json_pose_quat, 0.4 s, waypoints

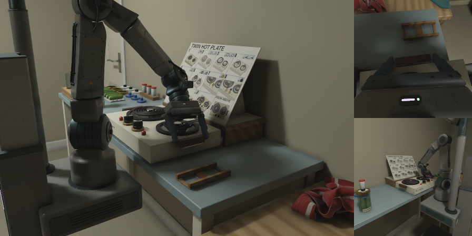R 329 -167 72, -13 -65 -75, -99 9 9, 106. Base. Camera -216 -890 412, 54 79 -29, 83 -56 0
{"arm": {"position": [0.329, -0.167, 0.072], "rotation": [0.285, 0.643, -0.681, 0.205], "gripper": 0.106}, "base": [0.000, 0.000, 0.000]}

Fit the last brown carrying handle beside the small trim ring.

{"arm": {"position": [0.330, -0.166, 0.107], "rotation": [0.286, 0.643, -0.681, 0.203]}}
